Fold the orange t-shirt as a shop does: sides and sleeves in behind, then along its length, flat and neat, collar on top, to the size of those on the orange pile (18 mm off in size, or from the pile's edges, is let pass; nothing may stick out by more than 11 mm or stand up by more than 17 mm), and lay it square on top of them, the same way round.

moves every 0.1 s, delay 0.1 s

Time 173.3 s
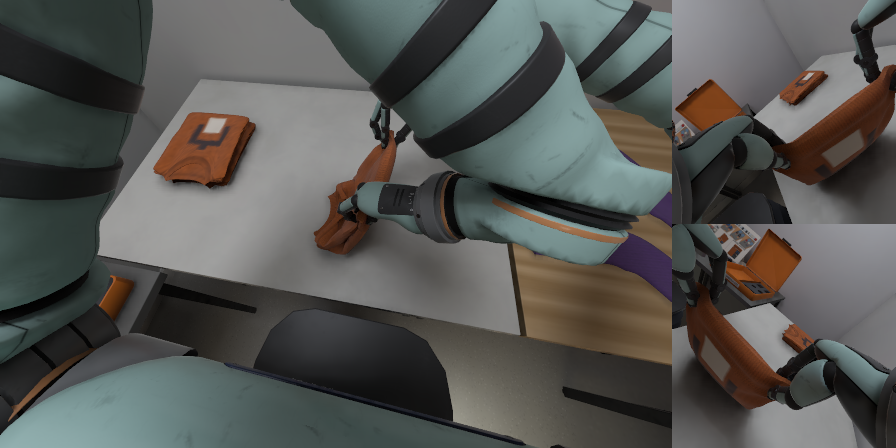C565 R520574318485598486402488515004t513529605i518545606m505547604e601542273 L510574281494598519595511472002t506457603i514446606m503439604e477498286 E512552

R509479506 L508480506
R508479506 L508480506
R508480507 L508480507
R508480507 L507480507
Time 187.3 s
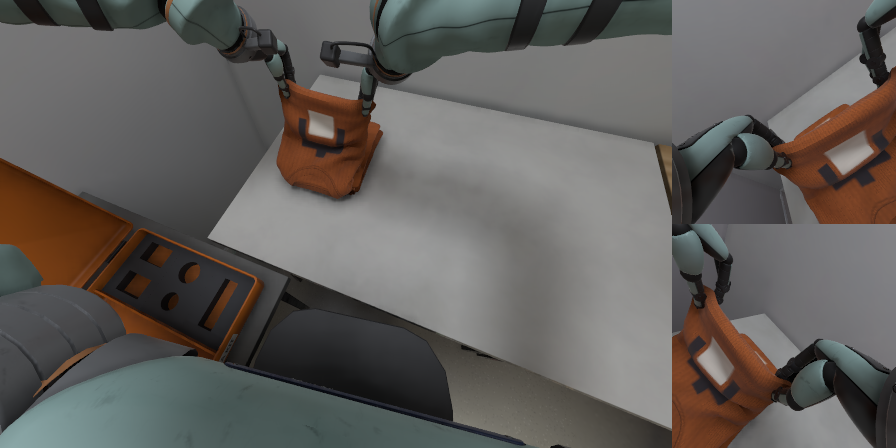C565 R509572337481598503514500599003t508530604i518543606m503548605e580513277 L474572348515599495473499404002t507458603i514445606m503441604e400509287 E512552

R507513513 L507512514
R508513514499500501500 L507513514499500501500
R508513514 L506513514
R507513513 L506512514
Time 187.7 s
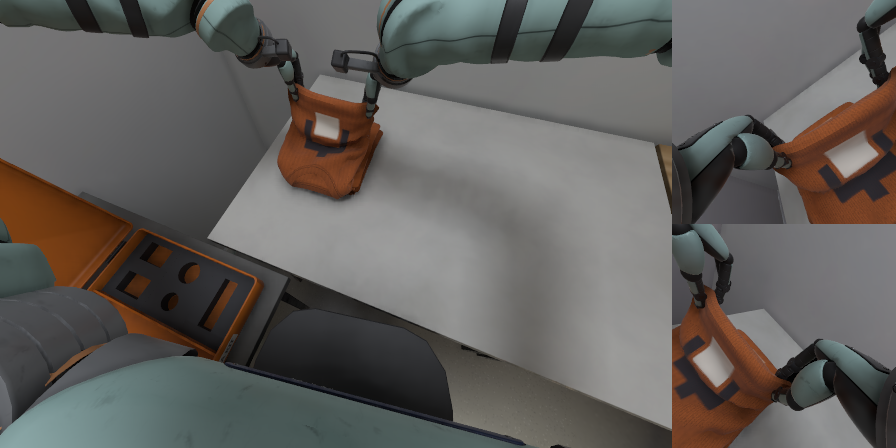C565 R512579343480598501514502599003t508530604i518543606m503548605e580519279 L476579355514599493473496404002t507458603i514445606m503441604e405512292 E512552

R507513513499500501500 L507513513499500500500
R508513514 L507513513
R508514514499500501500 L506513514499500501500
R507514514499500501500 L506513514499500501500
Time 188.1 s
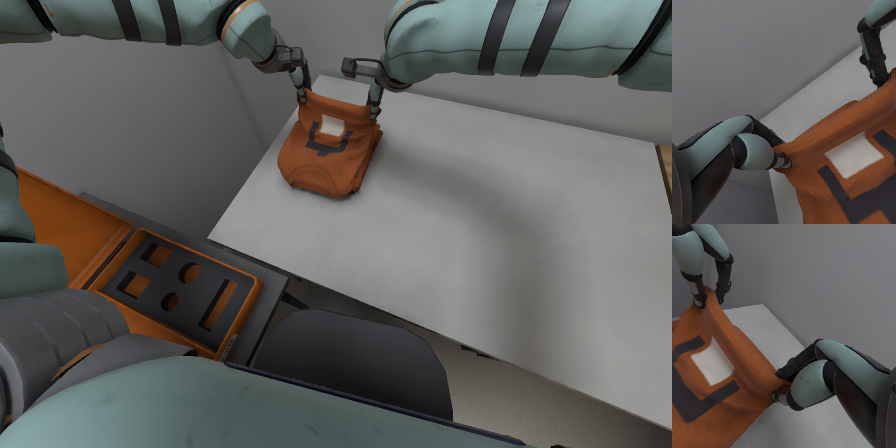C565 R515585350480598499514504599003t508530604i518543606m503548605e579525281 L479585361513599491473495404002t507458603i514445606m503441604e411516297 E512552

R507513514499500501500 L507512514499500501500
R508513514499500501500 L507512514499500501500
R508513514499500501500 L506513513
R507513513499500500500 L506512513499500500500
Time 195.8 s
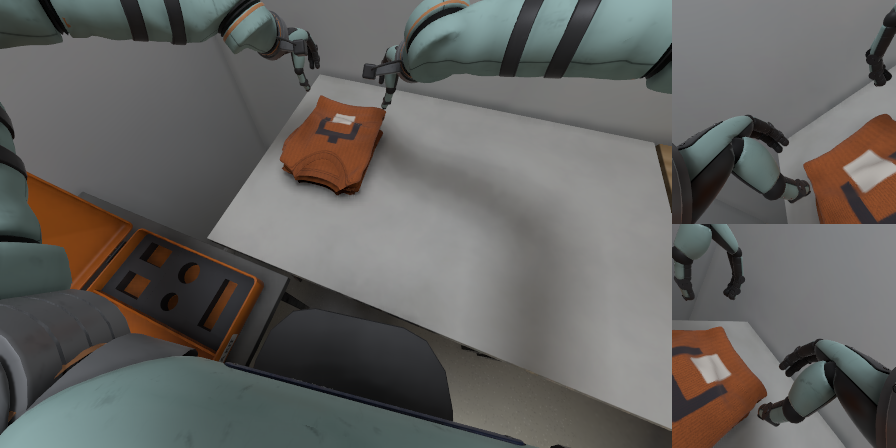C565 R522579356486597519503481598049t512508604i518571605m503571605e585525279 L482577372522597512474518405050t513492604i518429605m504430605e411517298 E512552

R496496477497496501500 L491493482497501501500
R497496477497496501500 L491493482497500501500
R497496477497496501500 L492493481497500501500
R497496477496497501500 L492492481497500501500
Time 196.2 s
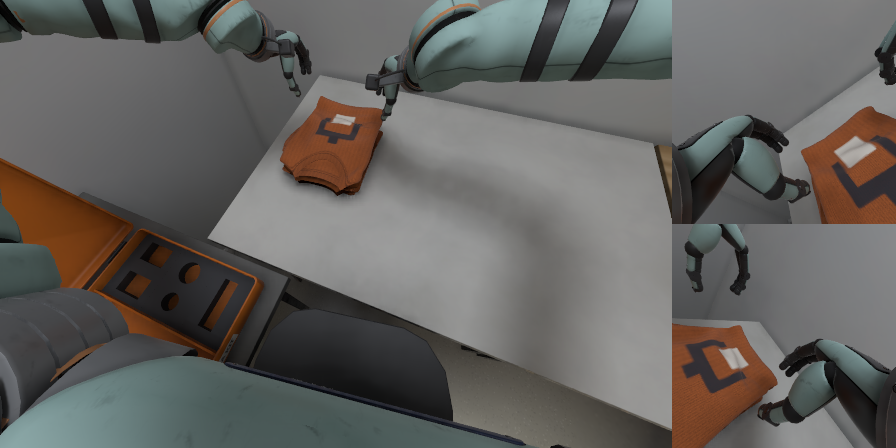C565 R520579347485598514497485599049t512508604i518571605m503571605e588522276 L477575364520598508474514405050t513492604i518429605m504430605e406514294 E512552

R497496477496497501500 L491493482497500502500
R497496479497496501500 L492493484
R497496482498496500500 L494494485498500501500
R498497487498498500500 L496495489498500501500
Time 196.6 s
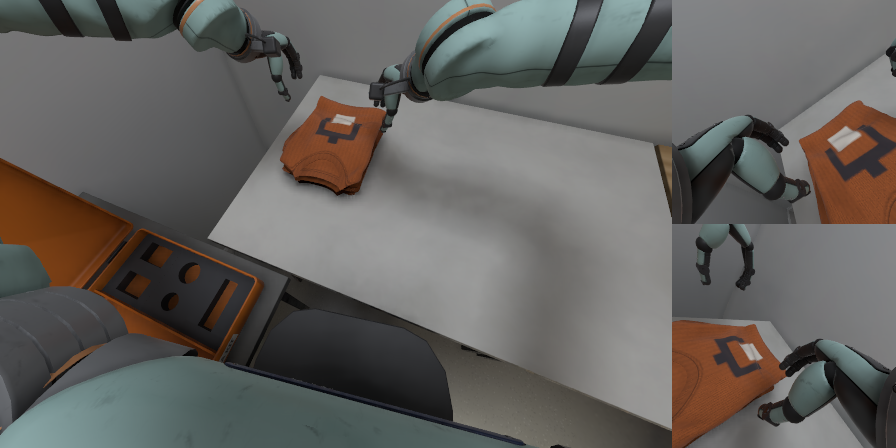C565 R518577337483598509492489599049t512508604i518571605m503571605e592519274 L473573357519598505473510404050t513492604i518429605m504430605e401512289 E512552

R499498491499499500500 L497497492
R500498495499499500500 L498498496499500500500
R500498497 L500498498
hold
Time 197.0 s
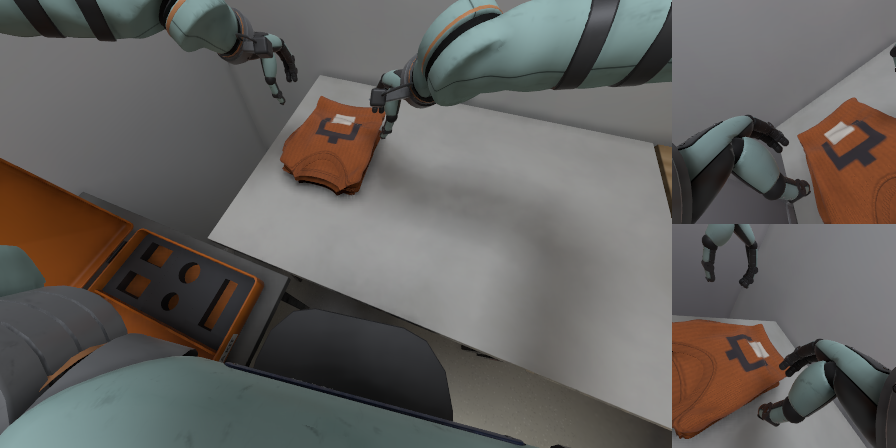C565 R518577333483598507489491599049t512508604i518571605m503571605e593518273 L472572353518598503473508404050t513492604i518429605m504430605e399512287 E512552

hold
R499499501t500497500i500502500m500502500 L500499499499498500500t500502500i500498500m500498500
R497500503t500495500i500505500m500505500 L500500499498496501500t500507500i500492500m500492500
R495502504500500499500 L499502499496493501500t500513500i500487500m500487500e509495504
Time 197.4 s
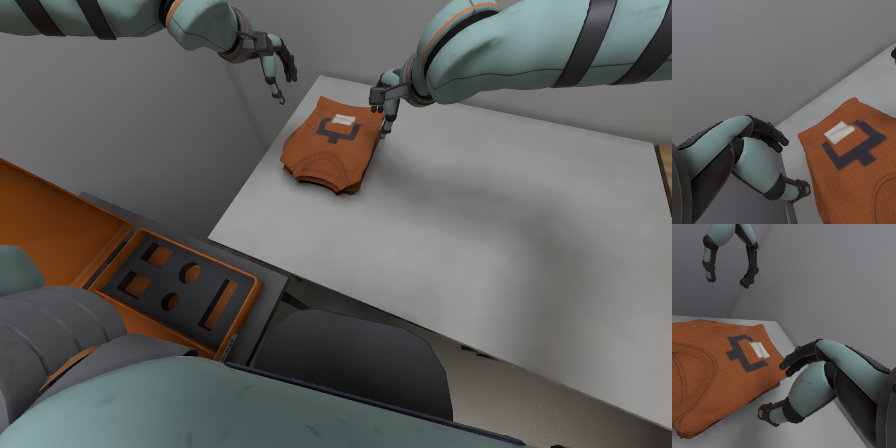C565 R517577334483598506489492599052t512507604i518572605m503572605e592518273 L472572353518598502475507403052t512493604i518428605m503429605e399511287 E512552

R494503506499500499500 L499503499495490501500t500512500i500490501m500487500
R492504508499500498500 L499504498493488501500t500508500
R491505509499501498500e483503509 L499504498492487501500i500497500
R491506509499501498500e482503509 L498505499492486501500m500499500
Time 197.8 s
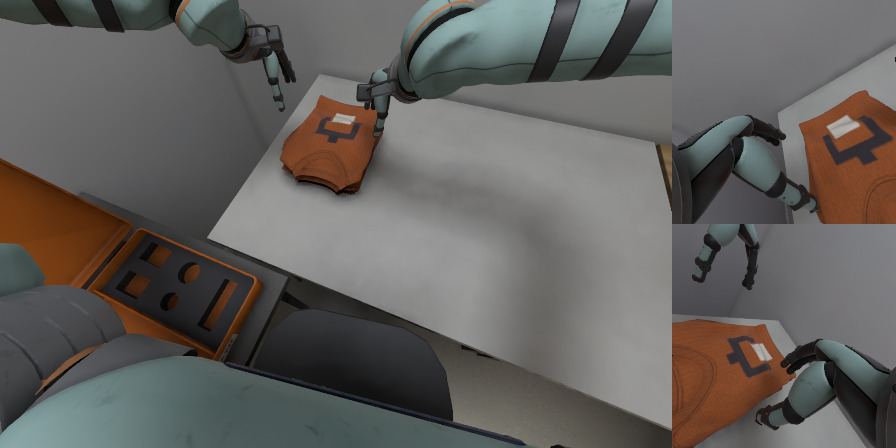C565 R514579337485599505489494599059t512504604i518575605m503575605e588519276 L471574353517598496491497400079t512506604i518416606m503415605e402509289 E512552

R491506508499500498500 L498506499492485502500
R492508507499500498500 L498507499492485502500
R493508507499500498500 L499506499492485501500
R494508506499500498500 L499506498492486501500
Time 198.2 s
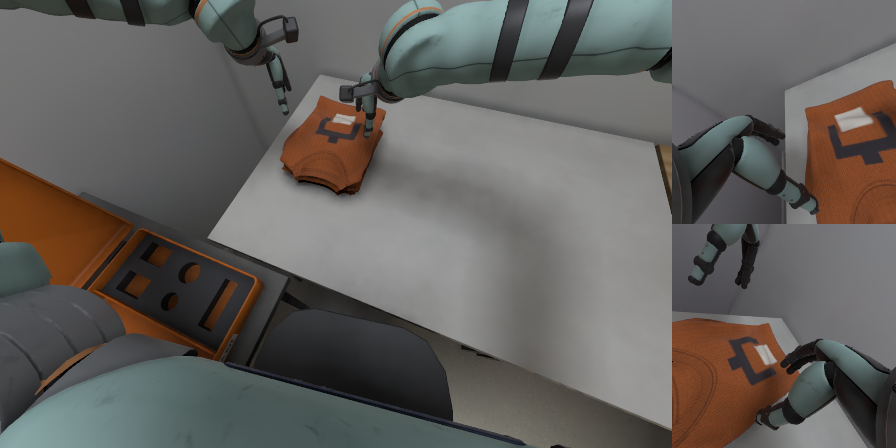C565 R510583341488599502489497599059t512503604i518575605m503575605e581521279 L470578353517598487514485402080t512507604i518414605m503414605e407508292 E512552

R495508505499501498500 L499506498493486502500
R496508504499501498500 L499507498492486502500
R497508504499500498500 L500507498492485501500
R498509503499500498500 L500507498493485501500
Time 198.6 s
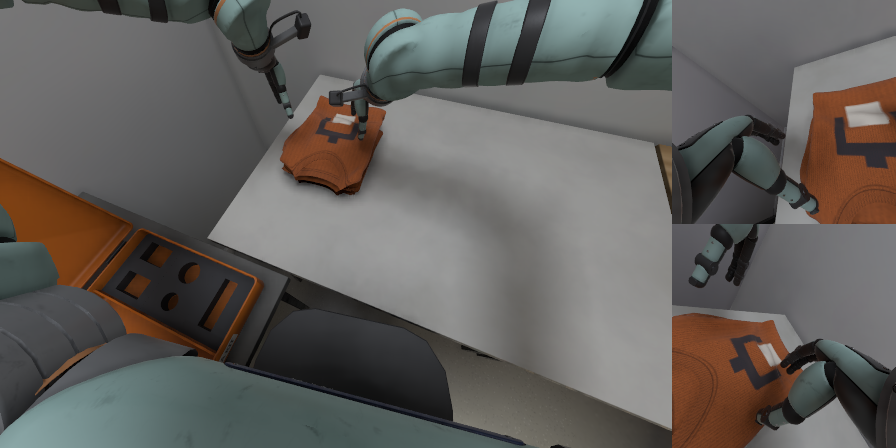C565 R508587344492600500490499599059t512503604i518575605m503575605e576523282 L469581352519596479535473410080t512507604i518414605m503414605e413508295 E512552

R498510502 L499507497494485501500
R499510502 L499506497496484500500
R500510502 L499505497497484499500
R499511501 L499506496497484499500
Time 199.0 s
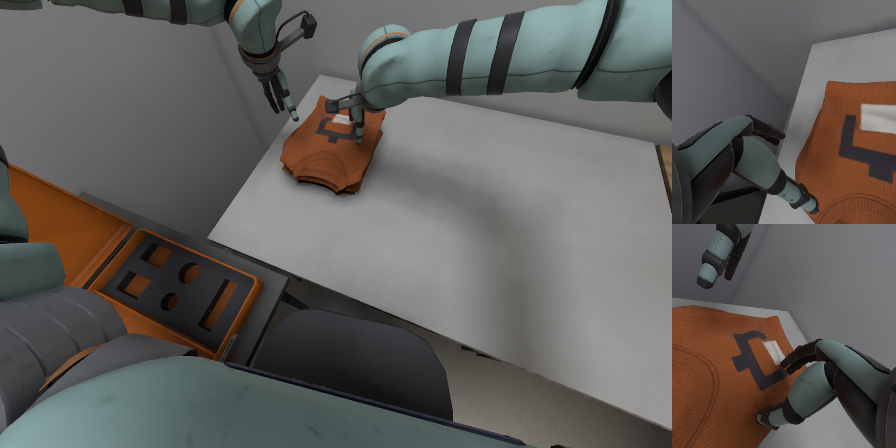C565 R507592346493600499490500600059t512503604i518575605m503575605e573527283 L469585352525594476555466424080t512507604i518414605m503414605e417510297 E512552

R499511500 L499506496497484499500
R500509500 L499507497497484499500
R501508500 L500508497497484499500
R501508500 L500509496496484499500
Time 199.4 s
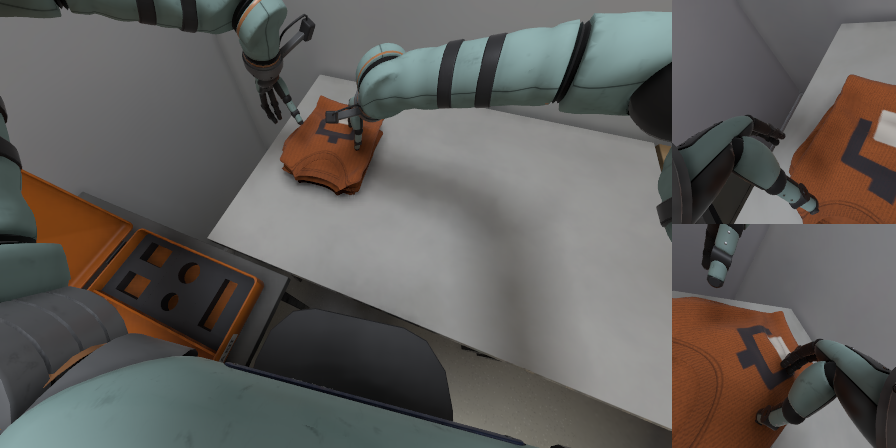C565 R506598346493600499490500600059t512503604i518575605m503575605e572530284 L468589351532592479572462442080t512507604i518414605m503414605e418511299 E512552

R500507499 L500511497496484499500
R500506499 L501514498498487499500
R500505499 L501514498499491500500
R501503499 L502515497499495500500
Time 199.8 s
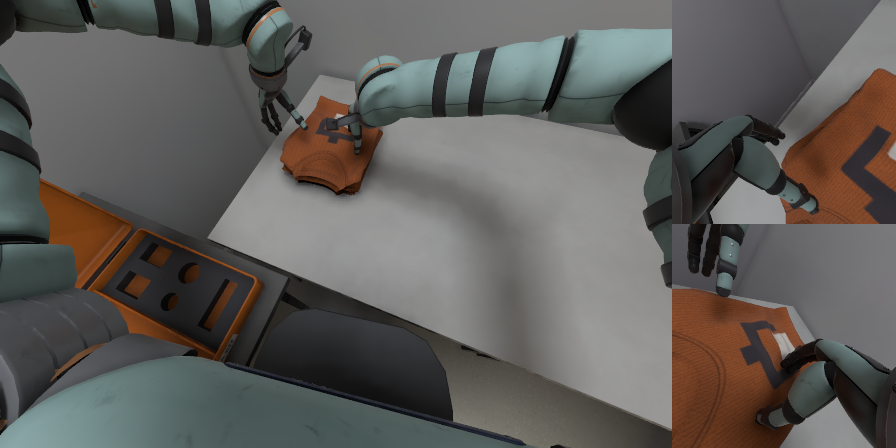C565 R506601347493600499490500600059t512503604i518575605m503575605e571533284 L469595350538591482582458460080t512507604i518414605m503414605e420515301 E512552

R501502499 L503514497
L505509497
L507503497
Rt501499500 L508500496
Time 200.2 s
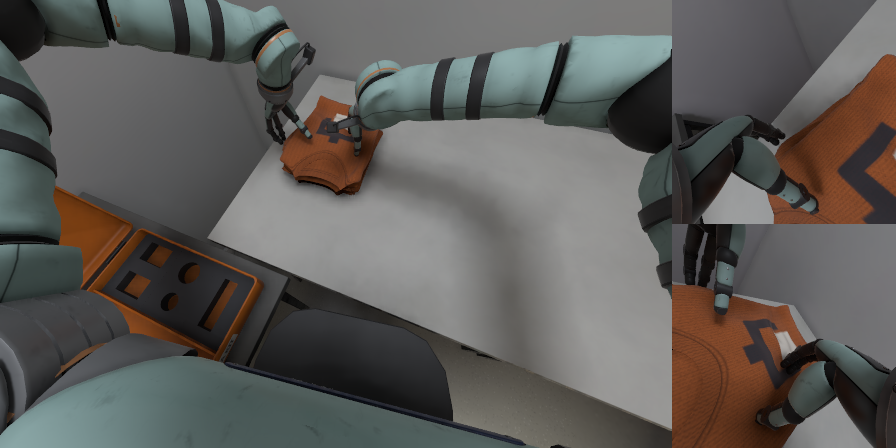C565 R506602347493600499490500600059t512503604i518575605m503575605e571534285 L470600349538591483583458463080t512507604i518414605m503414605e422518303 E512552

L508498495
L508498495
L507498496
L507498497
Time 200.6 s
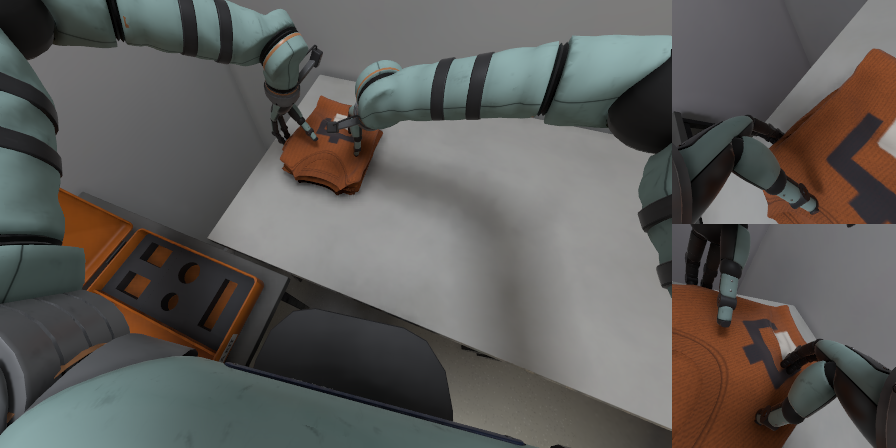C565 R506602347493600499490500600059t513503604i518575605m503575605e571534285 L473600348538591483583458462080t512507604i518414605m503414605e424518303 E512552

L507498496
Rm500501499 L506498496
L505498497
L505499497
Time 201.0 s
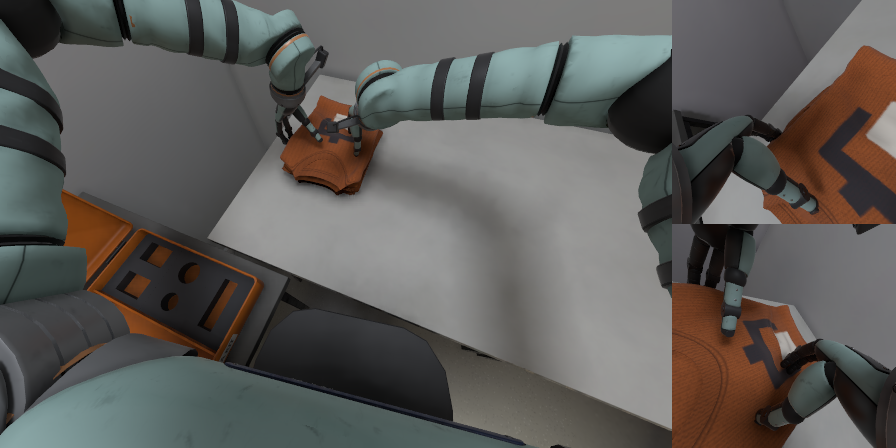C565 R506602347493600499490500600059t513503604i518575605m503575605e571534285 L476600347538591483583458463080t512507604i518414605m503414605e425518304 E512552

Rm500501500 L504499497
hold
Ri500500501m500501501
hold
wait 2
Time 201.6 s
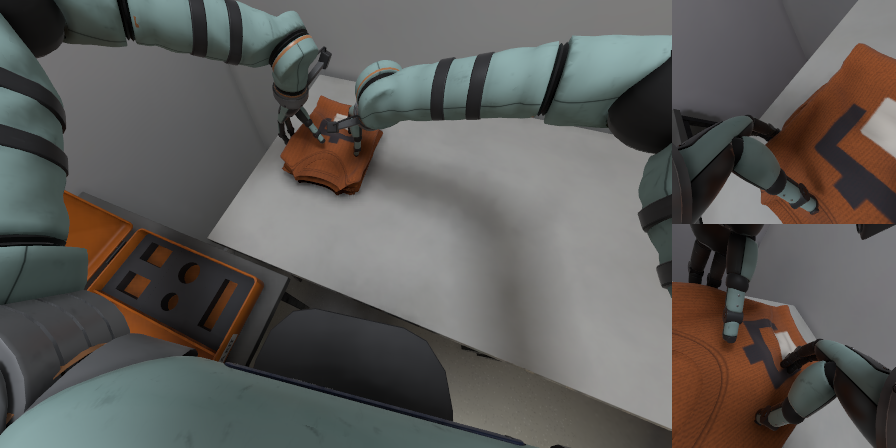C565 R506602347493600499490500600060t513503604i518575606m503577605e571534285 L477600346538591483583458462080t512507604i518414605m503414605e426518304 E512552

Rm501499500
hold
Ri501501499
hold
L500498500
Ri500501500m499500500
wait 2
L499498500
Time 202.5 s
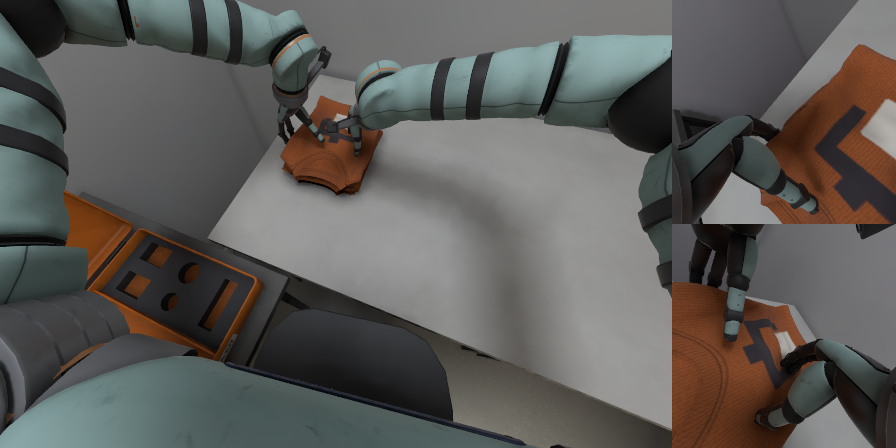C565 R506602347493600499490500600060t513503604i518576605m503576605e571534285 L477600347538591483583458463080t512507604i518414605m503414605e426518304 E512552

Ri499500500 L496498501
Rt500500501 L493498501
L491498502
R500496498 L489497503
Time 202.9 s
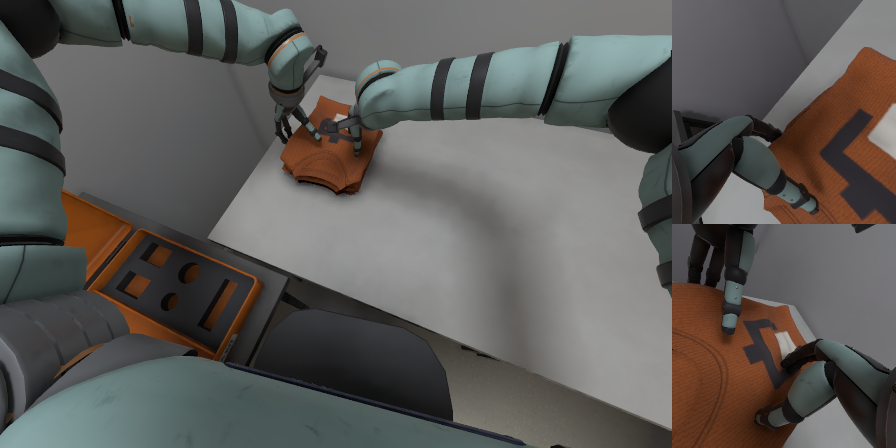C565 R506602347493600499490500600060t513503605i517576605m503576605e571534285 L475600348538591483583458463080t512507604i518414605m503414605e425518304 E512552

R501492498t500499500i500499500m500499500 L489495504
R501487498t500505500i500495500m500497500 L490490504
R501483498t501513499i500490500m500495499 L491486502
R501481498t501519499i500487500m500493500e499488498 L493484501
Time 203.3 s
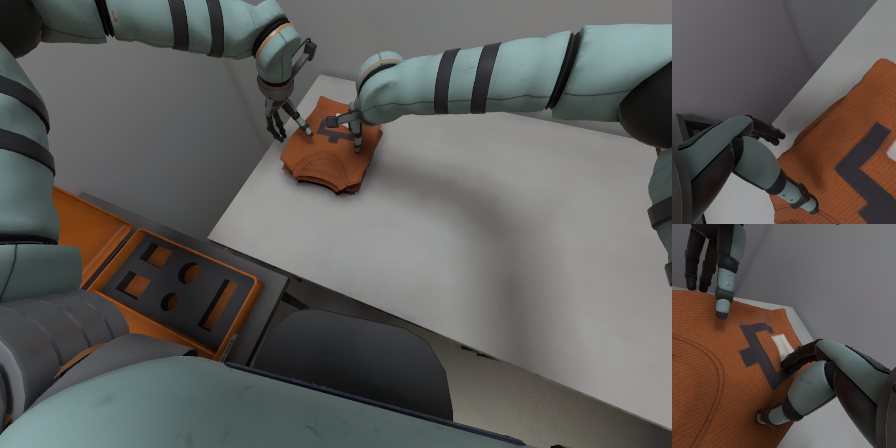C565 R506599346493600499490500600056t513505605i517573605m503574605e572532284 L470598350539591483583458463080t512507604i518414605m503414605e422517302 E512552

R502480498t500495499i500504500m500503500 L495484501
R503480498500502501500 L496484500501501501500
R504481498500503502500m500505500 L498483500501503503500
R506481498500503502500 L499482500502504504500
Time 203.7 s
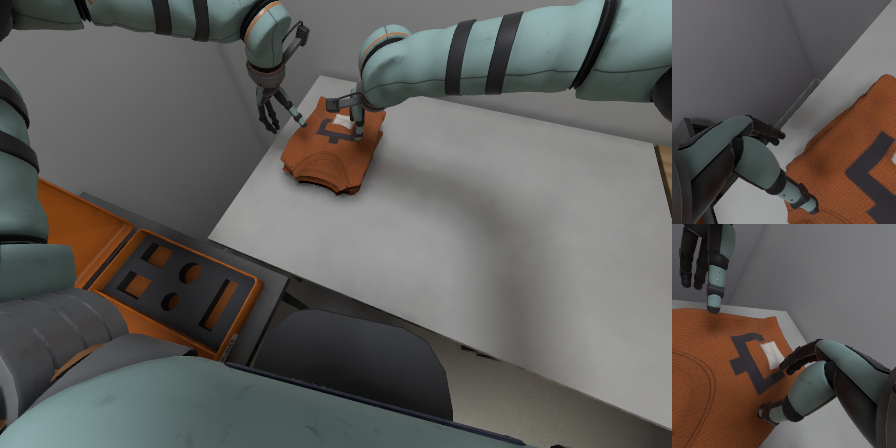C565 R507591347492600500492500600055t513506605i517573605m503575605e573527283 L468591351537591483582459461080t512507604i518414605m503414605e420514301 E512552

R508481498500503502500t500498500 L500482500502503504500
R509481497500503502500 L500483499502503504500
R509482496500503502500 L500482499502504504500
R510483497500503502500 L500484498502503503500
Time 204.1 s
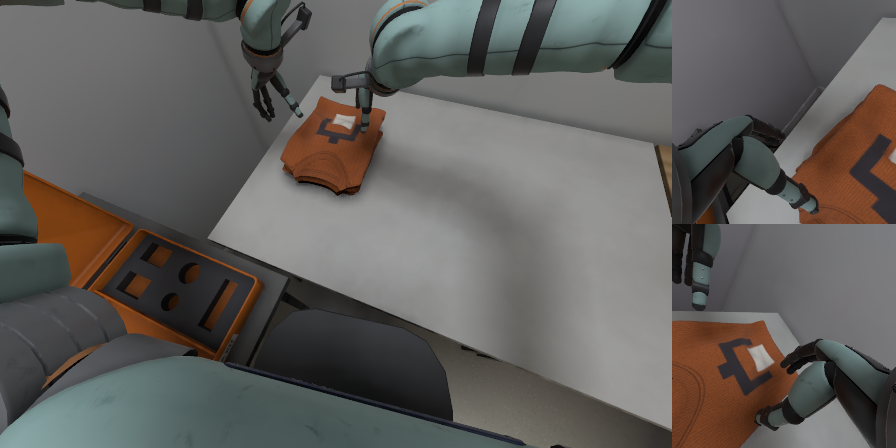C565 R510583346489599500497499600060t513503604i517575605m503575605e576522281 L467584351531594484583465456080t512507604i518414605m503414605e421510299 E512552

R510484497499503502500 L501486498501502502500
R508488497 L501489499501502502500
R506491498500501501500 L500492499
L500496499500501501500
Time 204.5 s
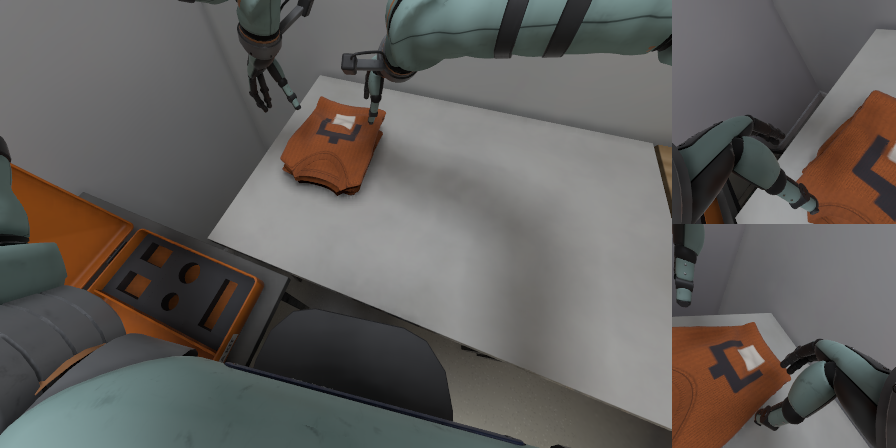C565 R514578345486599500500500600060t513503604i517575605m503575605e580519279 L467579351527595485582469452080t512507604i518414605m503414605e422507298 E512552

R501497499
R501498499
hold
R501499499t500503500i500497500m500497500 Lt500497500i500501500m500503500
R500501503500501499500t500509500i500491500m500492500 L500500498500499500500t500492500i500507500m500508500
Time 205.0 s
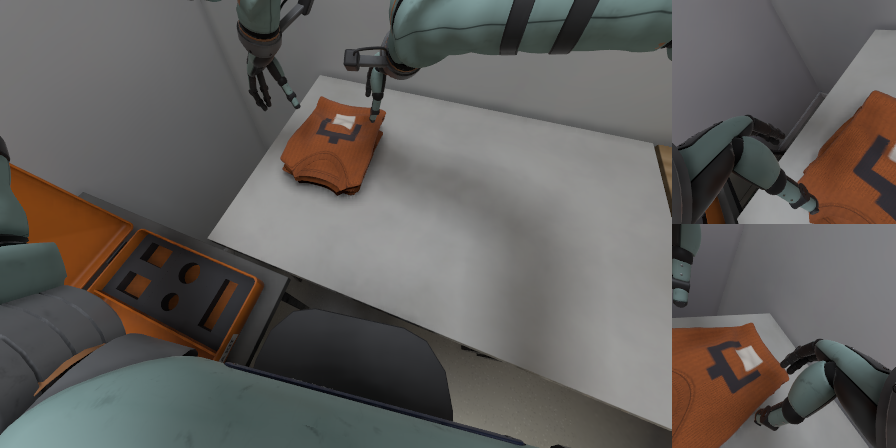C565 R514577345486599500500500600059t513503604i517575605m503575605e580519279 L467579351527595484582469452080t512507604i518414605m503414605e422506297 E512552

R500503508t500512500i500488500m500488500 L499504498t500488500i500510500m500512500
R502506513500502498500t500512500i500488500m500488500 L499508498500498500500t500489500i500510500m500512500
R505509516500502497500t500511500m500489500 L499510499500498500500t500489500i500510500m500512500
R505511517500502497500t500505500i500495500m500495500 L498512499500497499500t500488500i500510500m500512500
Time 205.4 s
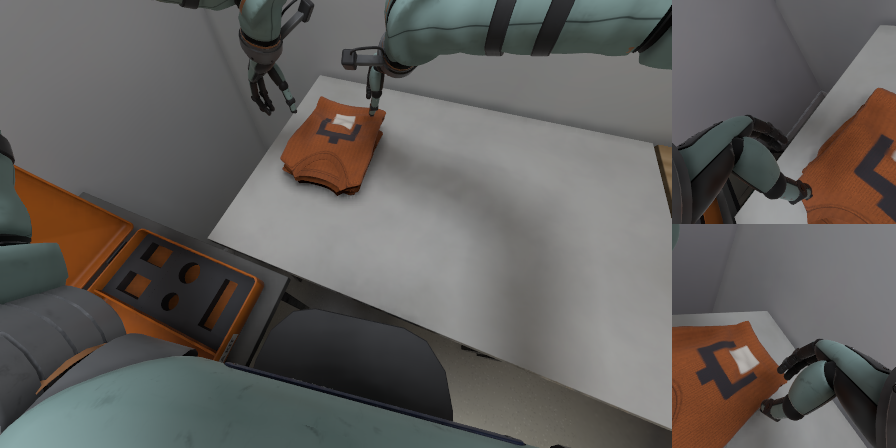C565 R515580350489599500503501600034t513515605i517562605m503563605e578521280 L466582351527595485583469454055t513494605i518426606m504427605e422507298 E512552

R505512516501502498500t500503500i500497500m500497500 L498512498500497499500t500489500i500510500m500512500
R505513515501502497500 L499512497500497500500t500490500i500511500m500505500e505505504
R505514513501503497500t500510498i500493499m500496499 L500512497500497500500t500497500i500505500m500505500
R506514512501502498500t500501500i500499500m500499500 L500511498500497500500t500496500i500506500m500504500
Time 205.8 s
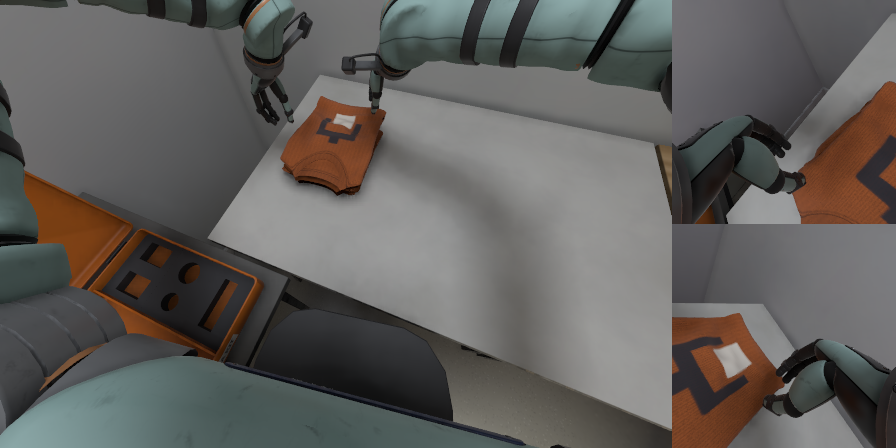C565 R517586358493600500506501600026t513519605i517558605m503558605e573526283 L466588351528595486585468457031t512482605i518438606m504439605e422509299 E512552

R506514512500501499500t500508498i500495499m500497499 L500511498500498500500t500497499i500504499m500503499
R505516511500501499500t500497501i500503501m500501501 L501512498500498499500t501489498i500509498m500504499
R505517509 L502512498t500499500i500501500m500501500
R504514506 L504511497500499500500
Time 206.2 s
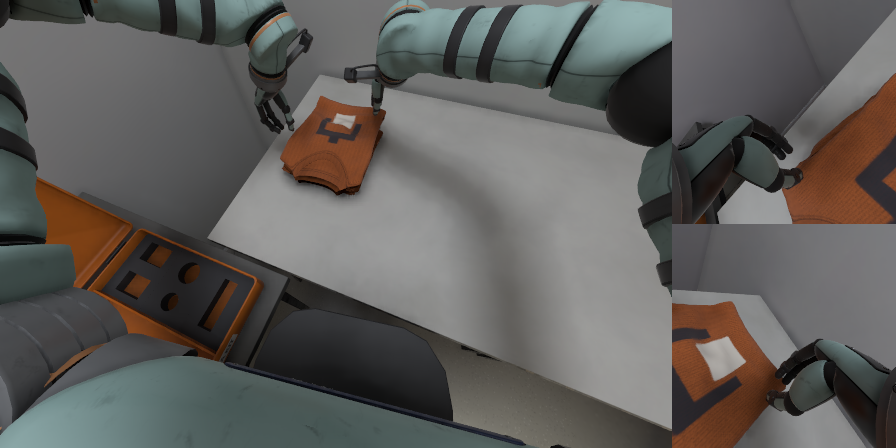C565 R519593363495600499508501600019t513524604i517556605m503557605e569532285 L466594350530594486586467460019t513476604i518446605m504443605e422512300 E512552

R503511503501500500500m500501500 L505510496
R501511501 L505508497m500499500
R501511499e495508501 L504506497
R501511498e496507501 L504506497
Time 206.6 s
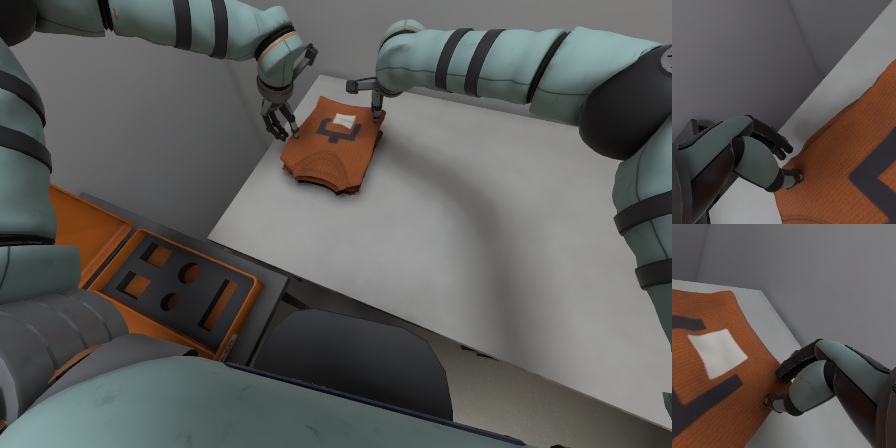C565 R520599365495600500508500600024t513521605i517558606m503558605e568537286 L467599350530595486586467461023t512479605i518443606m504443605e424515302 E512552

R500509498e496508501 L505507497
R500506499 L505507497
R501503499 L504505498
R501502498 L504504497
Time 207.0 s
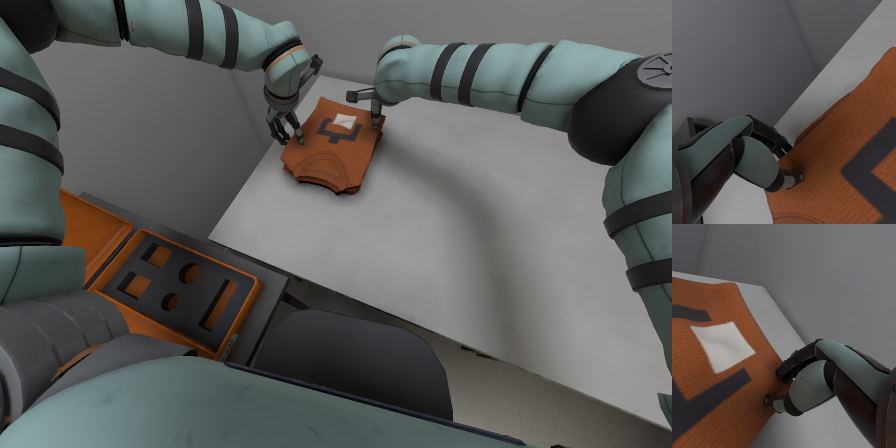C565 R520604366495600500508500600024t513521605i517558606m503558605e567539286 L469603349530595486586467461024t512479605i518443606m504442605e426517303 E512552

R501500498i501500499 L504502497
R500497498 L503500498
R500492498 L503500499
R501486499
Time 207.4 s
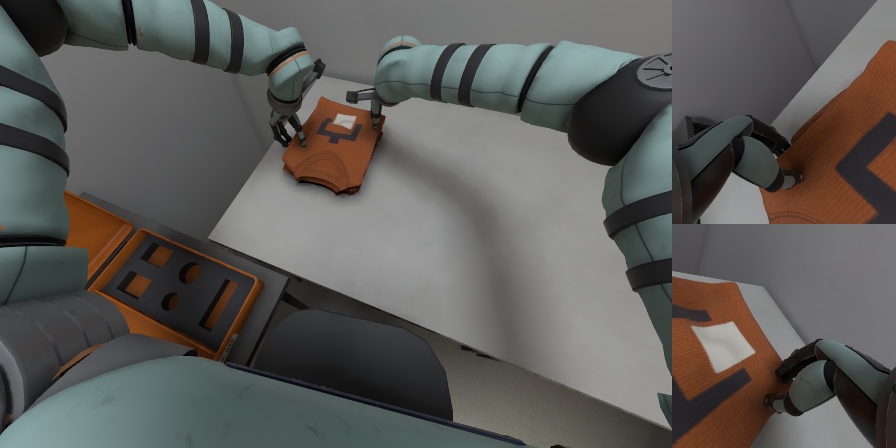C565 R520603366495600500508500600024t513521605i518558605m503558605e567539286 L471604349530595487586467461024t512479605i517443606m504442605e427518304 E512552

R500482498500499500500 L501499498
R495484492500492499500 L500496498
R490487487500485499500 L499493499i501499500
R488490485500483499500 L497489502
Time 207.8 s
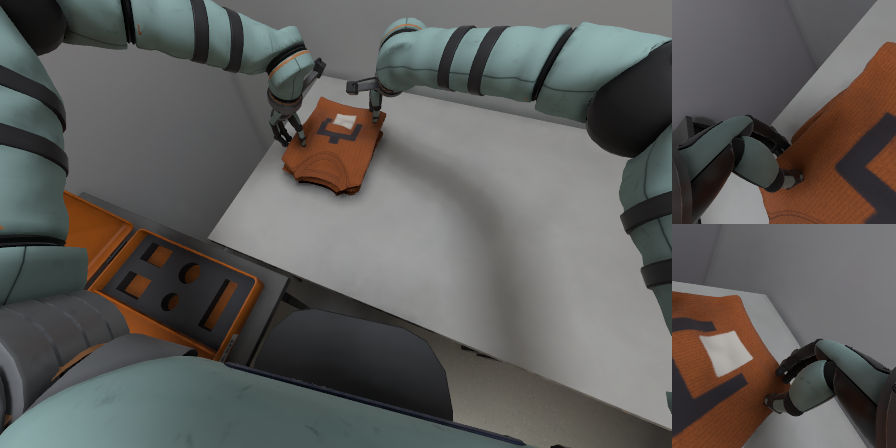C565 R518597364496600500499500600024t513521605i518558605m503558605e568536285 L471603348530595486586467461024t512479605i518443606m504442605e427518304 E512552

R488491484500483499500 L495485505
R489494483500482499500 L496484508
R490496483500482499500e507500499 L498486511i499500500
R489498484500482499500 L502491513
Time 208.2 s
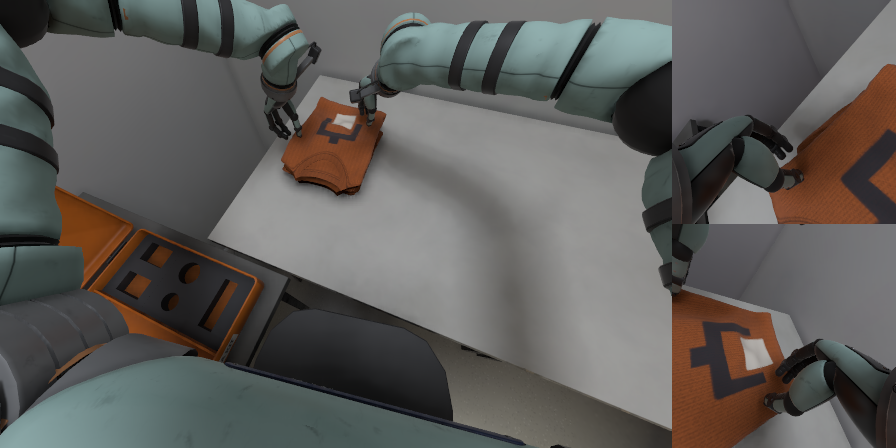C565 R513594357498600500473500596024t513521605i518558605m503558605e573535284 L469598352530594486586467461024t512479605i518442606m504442605e426516303 E512552

R488499484500482499500 L505497514
R487501484500482500500 L507505512
R487503484500483500500 L507510509
R487505484500483500500 L507511504
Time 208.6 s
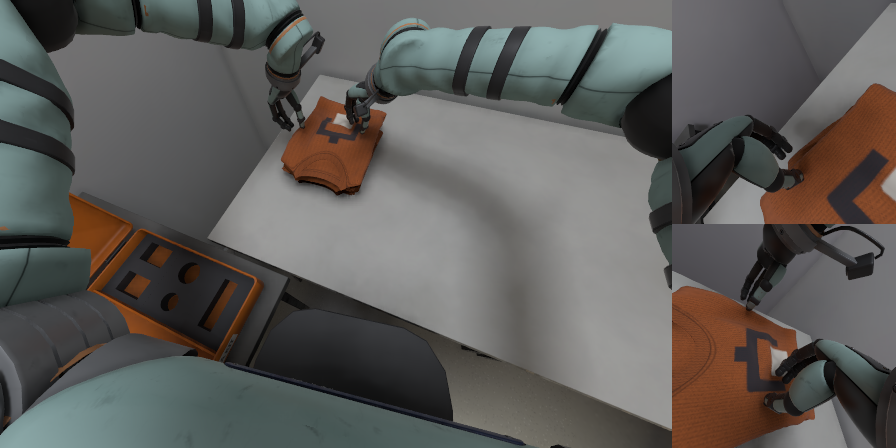C565 R507595351499600500447500585024t513521605i518558605m503558605e576535284 L471598358530594486586467461024t512479605i517442606m504442605e430517304 E512552

R487506484500484500500 L507509500
R492508490500490500500 L506508497
R498511495500496500500 L505505496
R500510498 L505503497
